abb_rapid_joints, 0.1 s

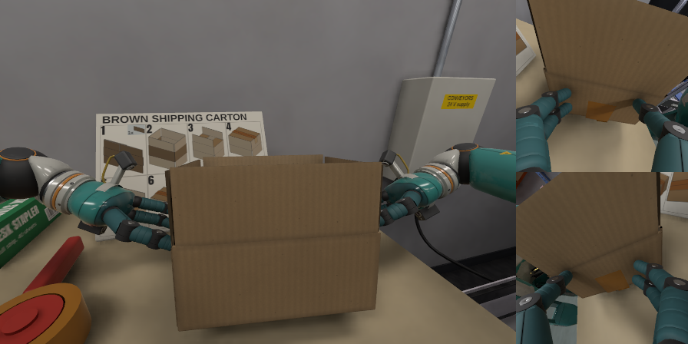R joints 49 35 -18 52 -69 100 -148, 485 -163 108, -26 90 -35, 82 2 -57, 87, tips 0 -52 145, 12 53 147, -12 52 147. L joints 40 50 -36 83 -55 65 -149, 460 120 109, -4 -92 -39, -92 -12 38, 88, tips 0 53 145, 12 -51 146, -12 -51 147. Torso joints 484. Base. Head 0 20. Camera 201 0 301, 94 0 -34, 0 -100 0
T_ROB_R: MoveAbsJ [48.5,34.7,-18.2,52.2,-69.3,100.0,-147.7], vmax, fine, tool0;
T_ROB_R: g_MoveTo 86.8;
T_ROB_R: Set_thumb [0.0,-51.6,145.5];
T_ROB_R: Set_index [11.5,52.8,146.7];
T_ROB_R: Set_middle [-11.5,51.7,146.6];
T_ROB_L: MoveAbsJ [40.1,49.8,-36.2,83.2,-55.5,65.4,-148.5], vmax, fine, tool0;
T_ROB_L: g_MoveTo 87.6;
T_ROB_L: Set_thumb [0.0,53.3,145.4];
T_ROB_L: Set_index [11.5,-51.4,146.5];
T_ROB_L: Set_middle [-11.5,-51.4,146.9];
Set_torso [483.9];
Set_base [0.0,0.0,0.0];
Set_head [-0.1,20.1];

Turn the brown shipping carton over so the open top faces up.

T_ROB_R: MoveAbsJ [45.8,34.0,-18.3,55.2,-71.8,95.9,-155.0], vmax, fine, tool0;
T_ROB_R: g_MoveTo 86.1;
T_ROB_R: Set_thumb [0.0,-52.9,145.7];
T_ROB_R: Set_index [11.5,48.4,146.8];
T_ROB_R: Set_middle [-11.5,51.0,146.3];
T_ROB_L: MoveAbsJ [37.4,48.9,-36.1,85.4,-59.7,60.3,-154.4], vmax, fine, tool0;
T_ROB_L: g_MoveTo 72.3;
T_ROB_L: Set_thumb [0.0,49.4,145.8];
T_ROB_L: Set_index [11.5,-50.9,147.3];
T_ROB_L: Set_middle [-11.5,-50.9,146.5];
